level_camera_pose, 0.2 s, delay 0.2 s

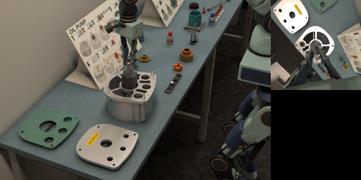R -34 870 1389, 0 100 0, -72 0 69, 24. Base. Camera 1101, -1 59 81, 100 1 0
R492718597500600500428500569024 B500500500

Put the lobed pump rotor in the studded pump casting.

R492719597500600500428500569015
